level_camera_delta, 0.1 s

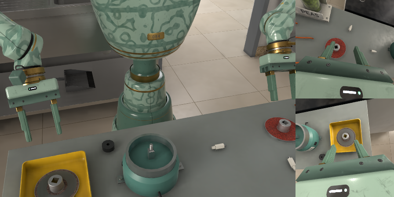R -243 481 496, 21 82 -53, -93 0 -37, 58. L 396 496 666, 9 75 -66, -97 -8 -23, 60. Camera 620, 0 61 80, 100 -1 0

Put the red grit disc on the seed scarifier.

R500500500 L521511497509483497500
